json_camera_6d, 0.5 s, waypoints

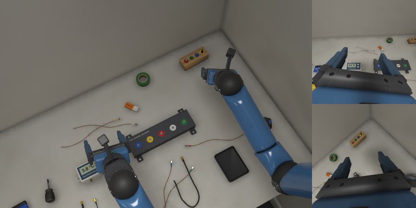R 218 -116 1227, -2 -26 97, 100 4 3, 82. L -162 114 1038, -36 -40 84, 93 -26 28, 94. Base. Camera 1318, -5 -40 -92
{"right": {"position": [0.218, -0.116, 1.227], "rotation": [0.044, -0.966, -0.255, 0.999, 0.037, 0.030], "gripper": 0.082}, "left": {"position": [-0.162, 0.114, 1.038], "rotation": [-0.108, -0.882, -0.459, 0.926, -0.257, 0.276], "gripper": 0.094}, "base": [0.000, 0.000, 0.000]}

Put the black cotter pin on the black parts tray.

{"right": {"position": [0.199, -0.276, 1.270], "rotation": [-0.043, -0.864, -0.502, 0.999, -0.027, -0.040], "gripper": 0.062}, "left": {"position": [-0.163, 0.114, 1.039], "rotation": [-0.107, -0.880, -0.463, 0.926, -0.257, 0.276], "gripper": 0.094}, "base": [0.000, 0.000, 0.000]}
